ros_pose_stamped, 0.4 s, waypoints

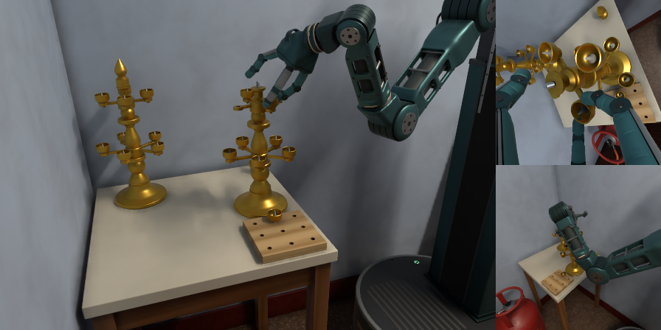R 591 -21 1034, 41 -39 -83, -39 74 -54, 71, tips 0 -80 153, 11 7 153, -33 19 153. Base. Camera 893 815 1252, -25 -88 -41, -96 29 -3
pose: {position: {x: 0.5908, y: -0.0214, z: 1.0338}, orientation: {x: -0.254, y: 0.922, z: -0.252, w: 0.151}}
gripper: {position: 0.0713}
thumb: {thumb_x: 0.0000, thumb_y: -0.0802, thumb_z: 0.1527}
index: {index_x: 0.0113, index_y: 0.0065, index_z: 0.1527}
middle: {middle_x: -0.0335, middle_y: 0.0193, middle_z: 0.1529}
base: {forward: 0.0000, left: 0.0000, turn_left: 0.000}

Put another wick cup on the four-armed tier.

pose: {position: {x: 0.5563, y: -0.0461, z: 1.0345}, orientation: {x: -0.255, y: 0.919, z: -0.258, w: 0.154}}
gripper: {position: 0.0572}
index: {index_x: 0.0092, index_y: 0.0053, index_z: 0.1521}
middle: {middle_x: -0.0286, middle_y: 0.0167, middle_z: 0.1518}
base: {forward: 0.0001, left: 0.0000, turn_left: 0.000}
